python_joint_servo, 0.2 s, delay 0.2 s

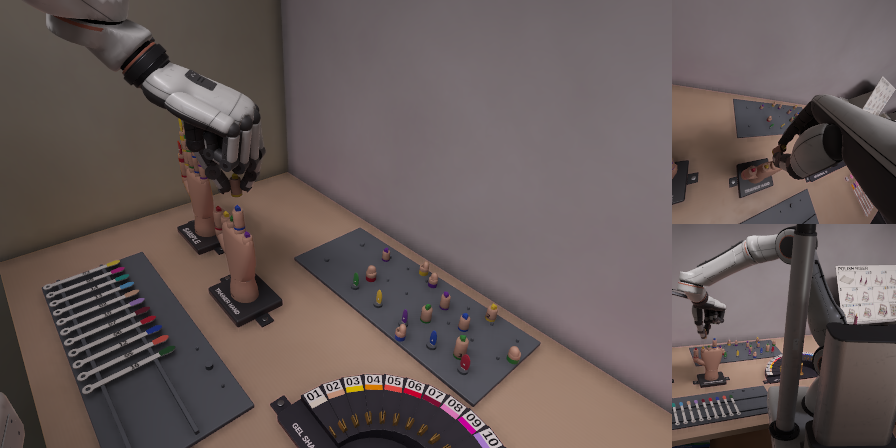R joints -59 21 102 -67 70 88, 479 425 225, 6 -1 -100, 93 -37 6, 2, tips 21 51 176, 23 84 177, 10 64 90, -14 60 79, -31 59 72. Torso joints 519. Base. Camera 372 -213 548, 34 77 -54, 92 -40 2
arm.servo_j([-1.031, 0.366, 1.772, -1.164, 1.223, 1.534])
arm.gripper.move(0.002)
arm.move_thumb(0.021, 0.051, 0.176)
arm.move_index(0.023, 0.084, 0.177)
arm.move_middle(0.010, 0.064, 0.090)
arm.move_ring(-0.014, 0.060, 0.079)
arm.move_little(-0.031, 0.059, 0.072)
torso.move(0.519)
base.move(0.000, 0.000, 0.000)

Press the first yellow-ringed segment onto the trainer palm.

arm.servo_j([-1.076, 0.399, 1.761, -1.179, 1.294, 1.583])
arm.gripper.move(0.000)
arm.move_thumb(0.022, 0.064, 0.172)
arm.move_index(0.024, 0.071, 0.173)
arm.move_middle(0.009, 0.063, 0.090)
arm.move_ring(-0.015, 0.060, 0.079)
